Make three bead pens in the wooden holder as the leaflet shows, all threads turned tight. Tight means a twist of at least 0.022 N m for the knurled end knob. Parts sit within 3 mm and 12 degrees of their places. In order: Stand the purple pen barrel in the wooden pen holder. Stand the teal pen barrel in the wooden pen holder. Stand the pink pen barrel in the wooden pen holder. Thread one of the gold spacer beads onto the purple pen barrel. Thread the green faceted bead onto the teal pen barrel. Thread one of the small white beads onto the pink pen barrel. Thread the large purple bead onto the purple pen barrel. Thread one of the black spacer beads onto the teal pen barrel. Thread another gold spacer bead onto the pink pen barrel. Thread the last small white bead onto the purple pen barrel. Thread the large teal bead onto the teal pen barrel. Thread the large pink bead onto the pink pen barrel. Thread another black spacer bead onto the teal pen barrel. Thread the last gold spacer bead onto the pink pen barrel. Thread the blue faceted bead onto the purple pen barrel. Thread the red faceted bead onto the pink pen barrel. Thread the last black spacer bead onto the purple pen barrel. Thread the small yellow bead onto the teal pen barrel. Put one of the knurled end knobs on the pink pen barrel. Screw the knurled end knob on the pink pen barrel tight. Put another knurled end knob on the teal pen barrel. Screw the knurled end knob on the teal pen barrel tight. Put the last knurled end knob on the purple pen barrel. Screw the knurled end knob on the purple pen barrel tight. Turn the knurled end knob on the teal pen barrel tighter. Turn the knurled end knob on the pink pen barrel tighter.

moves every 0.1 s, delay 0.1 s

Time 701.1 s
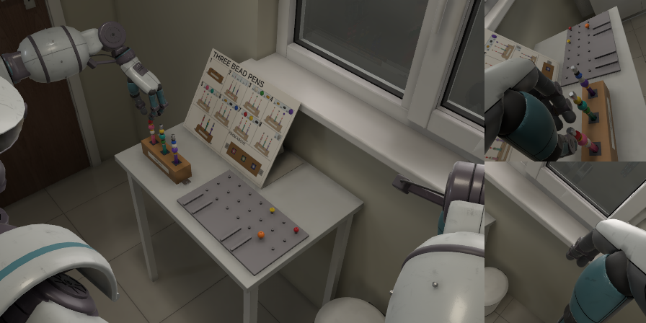C542 R591664379499600499564501577119t521486652i530630654m506630655e523628259 L431731568500600501410500544018t521461653i534423654m509422655e320678518

L465480498500484500500t500511500i500489500m500489500
L461485498500483500500t501512500i500489500m500489500
L460489497499482500500t501512500i500489500m500489500
L461490497499481500500
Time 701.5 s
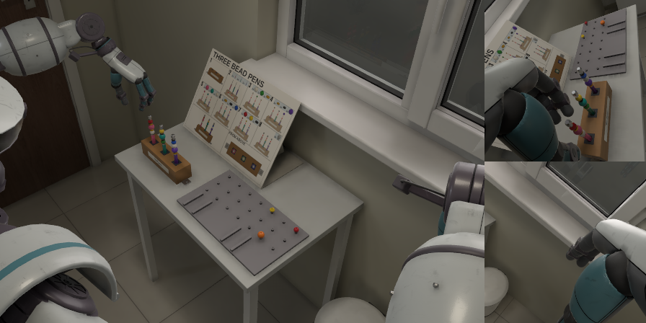C542 R591664379499600499564501577119t521486652i530630654m506630655e523628259 L421723568500600501404499529040t521472653i534411655m509411655e304672514

L461489498499481500500
L462489498500482500500
L469491498500486499500
L478494498500490499500
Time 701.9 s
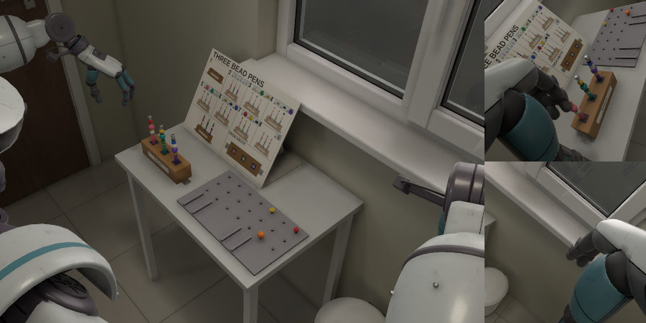C542 R591664379499600499564501577119t521486652i530630654m506630655e523628259 L403718567499600501400499499060t522482653i534402655m509402655e287665504

L489498499
L496500500
hold
hold
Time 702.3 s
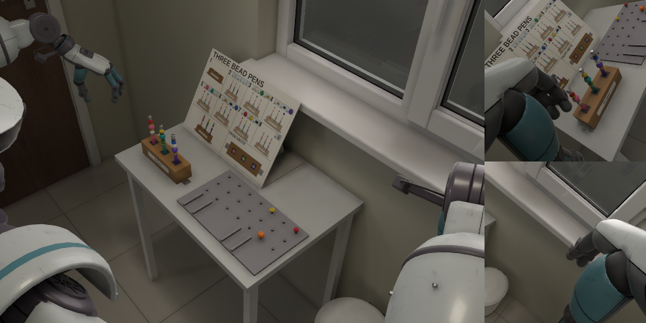C542 R591664379499600499564501577119t521486652i530630654m506630655e523628259 L397716566500600501400500491060t522482654i534402655m509402655e281661500

hold
L500499500500499500500
hold
L500500500
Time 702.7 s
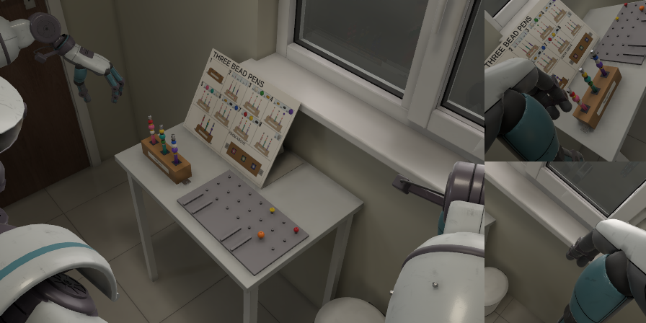C542 R591664379499600499564501577119t521486652i530630654m506630655e523628259 L397716566500600501400500490060t522482654i534402655m509402655e281661500

hold
hold
hold
hold
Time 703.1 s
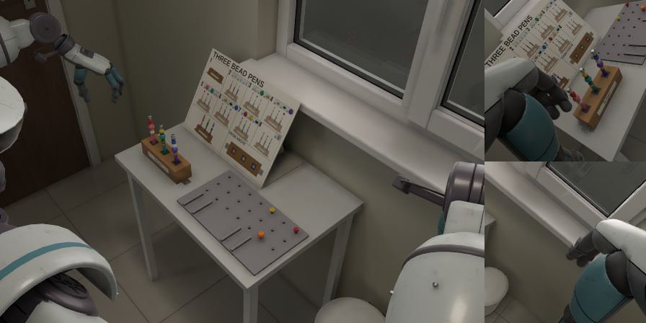C542 R591664379499600499564501577119t521486652i530630654m506630655e523628259 L397716566500600501401500490060t522482654i534402655m509402655e281661500

hold
hold
hold
hold
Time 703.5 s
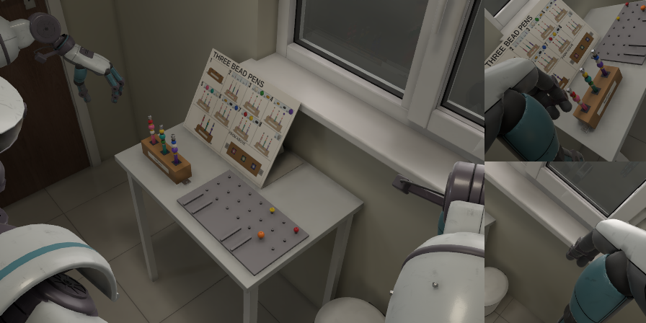C542 R591664379499600499564501577119t521486652i530630654m506630655e523628259 L397716566500600501401500490060t522482654i534402655m509402655e281661500

done
